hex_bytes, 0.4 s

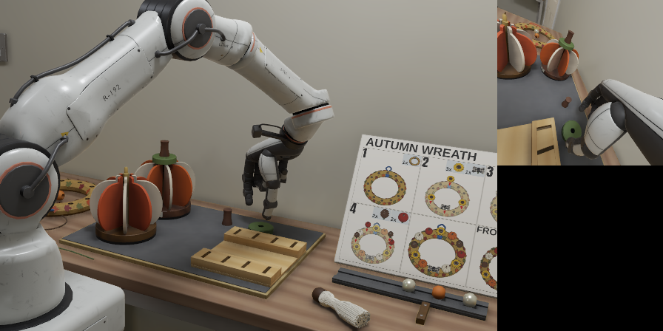R 47 483 1360, -7 100 -3, -43 0 91, 47, tips 21 19 177, 21 113 178, 9 62 106, -14 57 94, -30 55 84. Base. Camera 1365, 1 27 96, 100 -5 0

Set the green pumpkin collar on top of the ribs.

7627C98857FC7EF80FA74800800800800800800800800800800800800800800800800800800
